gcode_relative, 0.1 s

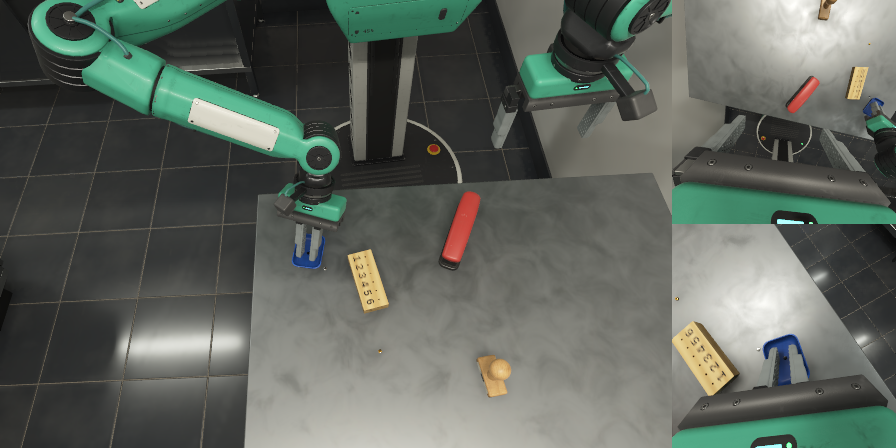R 556 -250 20, 45 -21 -87, -42 -91 0, 15. L 549 101 287, 0 0 -100, 0 -100 0, 110. Camera 926 -199 784, -48 1 -88, 11 99 -5

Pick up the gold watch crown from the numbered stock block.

T1 G91 G1 X0.0 Y0.0 Z6.0
